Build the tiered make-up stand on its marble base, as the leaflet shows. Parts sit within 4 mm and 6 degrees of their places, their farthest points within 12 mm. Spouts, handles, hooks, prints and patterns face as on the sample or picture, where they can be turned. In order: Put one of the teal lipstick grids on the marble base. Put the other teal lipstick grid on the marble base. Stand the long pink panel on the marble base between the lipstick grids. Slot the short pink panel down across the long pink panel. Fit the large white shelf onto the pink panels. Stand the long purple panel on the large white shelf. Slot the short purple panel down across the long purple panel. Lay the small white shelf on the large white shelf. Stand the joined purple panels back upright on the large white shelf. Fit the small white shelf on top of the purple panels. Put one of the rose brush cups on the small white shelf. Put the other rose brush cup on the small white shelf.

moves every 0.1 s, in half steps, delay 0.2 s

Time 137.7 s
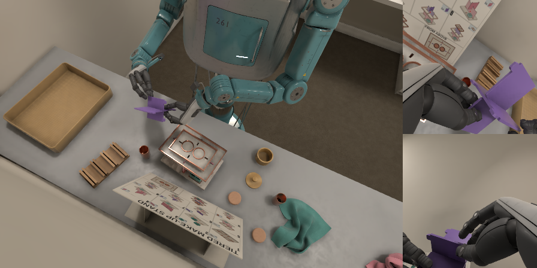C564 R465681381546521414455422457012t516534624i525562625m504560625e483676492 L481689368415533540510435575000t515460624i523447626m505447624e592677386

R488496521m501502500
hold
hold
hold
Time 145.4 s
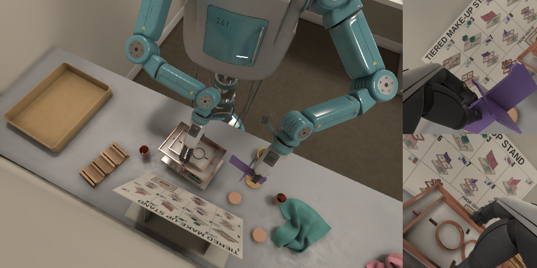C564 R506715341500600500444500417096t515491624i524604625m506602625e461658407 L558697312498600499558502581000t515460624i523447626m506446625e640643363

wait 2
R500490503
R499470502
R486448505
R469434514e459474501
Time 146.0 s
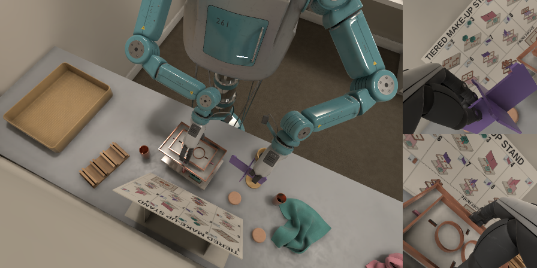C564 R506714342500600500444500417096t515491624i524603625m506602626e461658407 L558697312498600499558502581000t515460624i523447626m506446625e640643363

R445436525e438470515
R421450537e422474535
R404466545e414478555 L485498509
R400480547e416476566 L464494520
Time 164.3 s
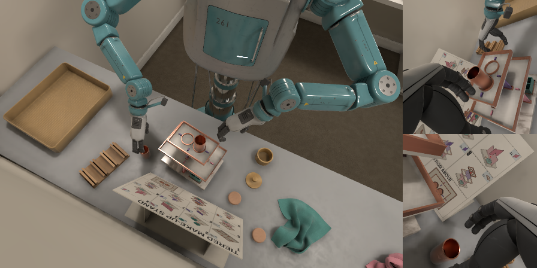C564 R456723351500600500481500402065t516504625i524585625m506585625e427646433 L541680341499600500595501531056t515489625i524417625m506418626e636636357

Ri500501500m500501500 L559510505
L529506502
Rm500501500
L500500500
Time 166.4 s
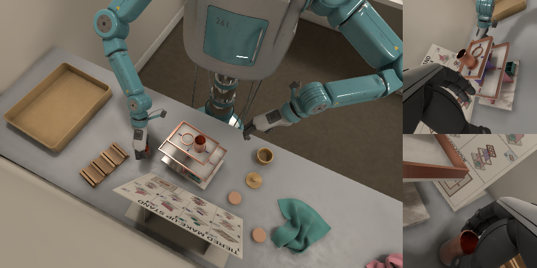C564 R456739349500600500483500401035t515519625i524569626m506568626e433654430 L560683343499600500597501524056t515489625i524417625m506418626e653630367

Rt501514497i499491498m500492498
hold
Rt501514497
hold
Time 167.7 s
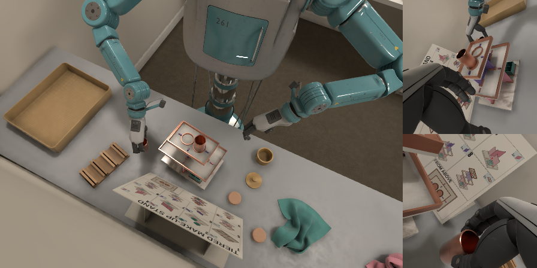C564 R457719349500600500484500401032t515520624i524568625m506568626e427645432 L560683343499600500597501524056t515489625i524417625m506418626e653630367

R525400497502496501500
R534402496
R546410496501496498500
R561420494e505474464
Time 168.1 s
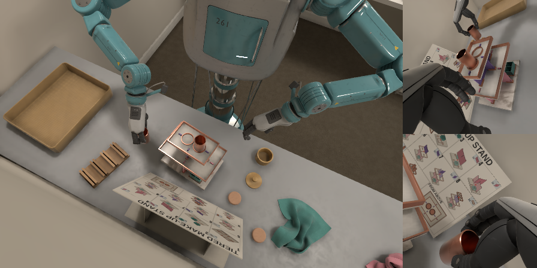C564 R462695349499600500487500401032t515520624i524568625m506568626e422634431 L560683343499600500597501524056t515489625i524417625m506418626e653630367

R576438493500496500500e519486449
R590456492e529496439
R599474491500498500500
R600490492500496500500
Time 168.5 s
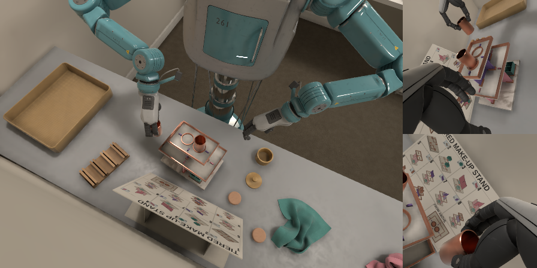C564 R478681348500600500489500401032t515520624i524568625m506568626e425631421 L560683343499600500597501524056t515489625i524417625m506418626e653630367

R595508492
R583524494
R551536497
R518540499
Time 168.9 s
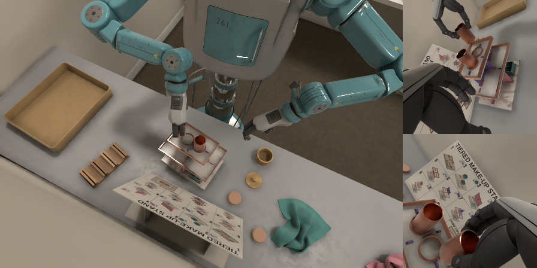C564 R498682346500600500491500400032t515520624i524568625m506568626e437636409 L560683343500600500597501524056t515489625i524417625m506418626e653630367

R502526501
R500508500
hold
hold
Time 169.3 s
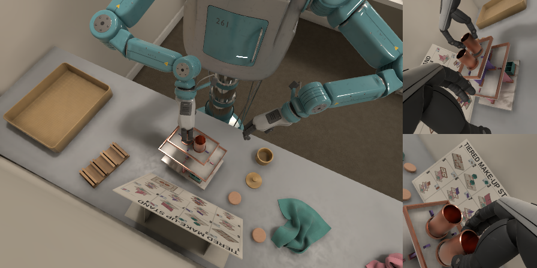C564 R501687346500600500491500400032t515520624i524568625m506568626e439639408 L559683343499600500597501524056t515489625i524417625m506418626e653630367

R500502497496498502500e500494497
R499504494495498504500
R499504494495500504500
hold
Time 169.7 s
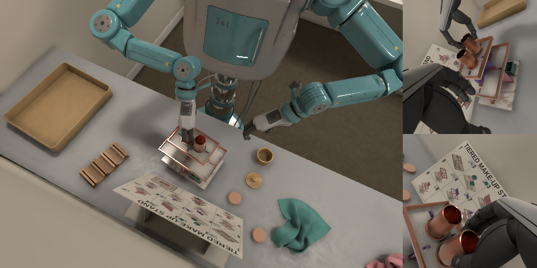C564 R501687346499600498492498400032t515520624i524568625m506568626e439639408 L560683343499600500597501524056t515489625i524417625m506418626e653630367

R502500501500500500500
hold
hold
R500500500
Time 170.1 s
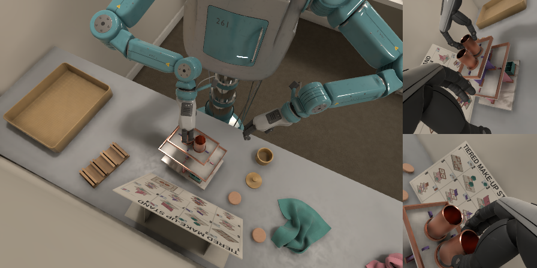C564 R501688345498600497492496400032t515520624i524568625m506568626e439639408 L560683343499600500597501524056t515489625i524417625m506418626e653630367

R499504502503500500500
R499508502
R500510500
R500510500
R500512500
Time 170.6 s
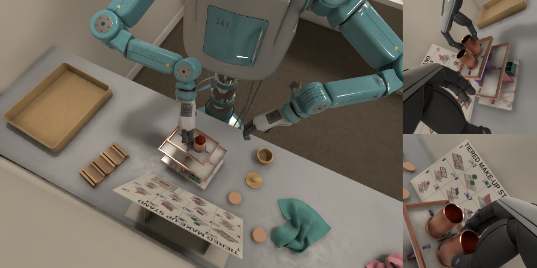C564 R501689346498600498492498400032t515520624i524568625m506568626e439639408 L560683343499600500597501524056t515489625i524417625m506418626e653630367

R500512500
R500508500
hold
R500504500
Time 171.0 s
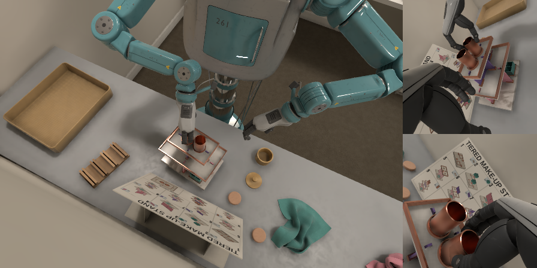C564 R501691345498600498492498400032t515520624i524568626m506568626e440640408 L560683343499600500597501524056t515489625i524417625m506418626e653630367

hold
Rt502512498i499494499m500494498
R500502500t501505499i500498499m500497499
R500500500t500499500i500501500m500501500
Rt500499500i500501500
Rt500499500i500502500m500502500
Rt500498500i500502500m500502500
Rt500496500i500505500m500505500
Rt500491500i500511500m500512500
Rt500493500i500511500
R499500502t500497500
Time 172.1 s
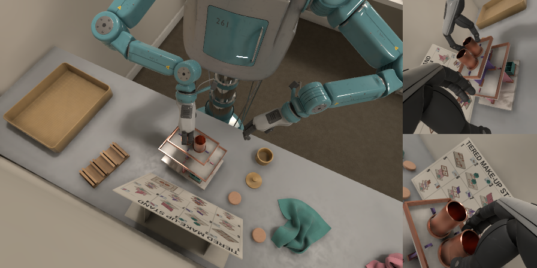C564 R501691345498600498492498400045t515515624i524575626m506575626e440640408 L560683343499600500597501524056t515489625i524417625m506418626e653630367

hold
R500498500
R500482500
R499460502
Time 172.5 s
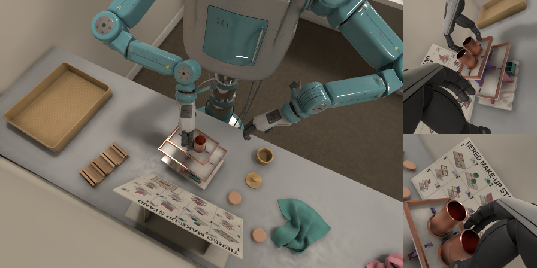C564 R500691346498600498492498400056t515511624i524582626m506582626e440640409 L560683343499600500597501524056t515489625i524417625m506418626e653630367

R481448505500502500500
R457448510500504500500
R429472516501506498500e454472540
R410502521501510498500e446480559
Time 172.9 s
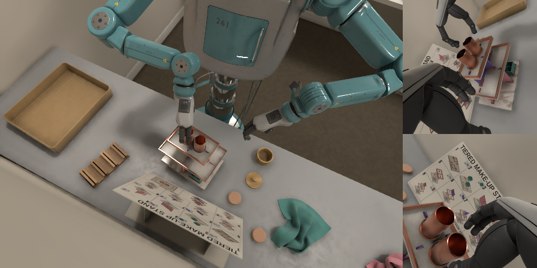C564 R498682346498600498491498400056t515511624i524582626m506582626e438637408 L560683343499600500597501524056t515489625i524417625m506418626e653630367

R402522522501512498500
R402530522503512500500
R403532521500512500500
R403536521500514500500
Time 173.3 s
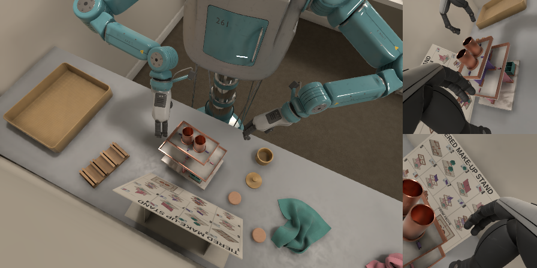C564 R476684351499600499482499402056t515511624i524582626m506582626e425633424 L560683343499600500597501524056t515489625i524417625m506418626e653630367

R403538523501514498500
R404536522501512498500e477484556
R406534520500510500500
R411532520500510500500
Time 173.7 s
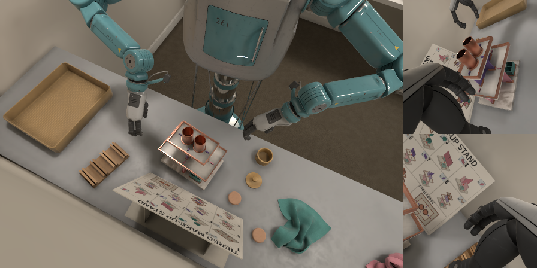C564 R458691355500600500474499403056t515511624i524582626m506582626e420632435 L560683343499600500597501524056t515489625i524417625m506418626e653630367

R428528518
R447520512500504500500
R471510505
hold
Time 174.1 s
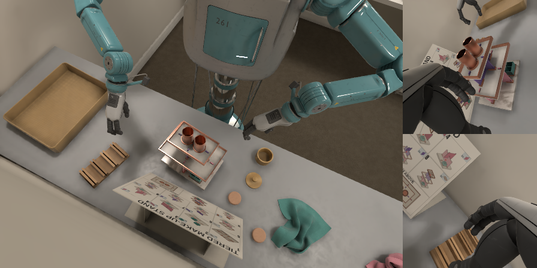C564 R439698359500600500468500405056t515511624i524582626m506582626e416629446 L560683343499600500597501524056t515489625i524417625m506418626e653630367

R500500500
hold
hold
hold
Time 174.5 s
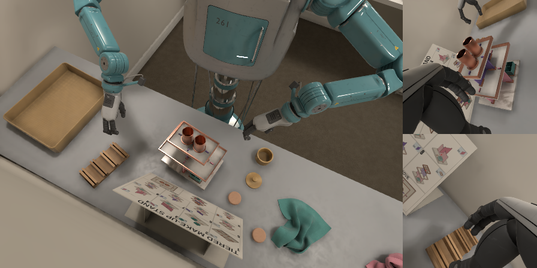C564 R438698359500600500468500405056t515511624i524582626m506582626e416629446 L560683343499600500597501524056t515489625i524417625m506418626e653630367

hold
hold
hold
hold
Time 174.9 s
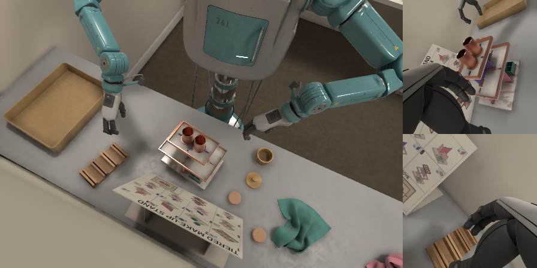C564 R438698359500600500468500405056t515511624i524582626m506582626e416629446 L560683343499600500597501524056t515489625i524417625m506418626e653630367

hold
hold
hold
hold
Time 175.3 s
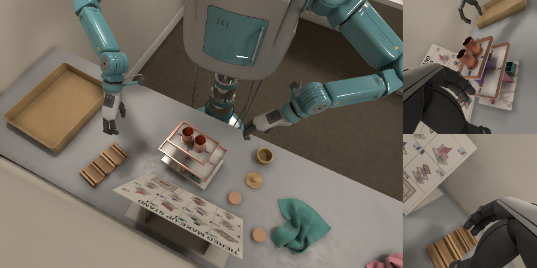C564 R438698359500600500468500405056t515511624i524582626m506582626e416629446 L560683343499600500597501524056t515489625i524417625m506418626e653630367

done
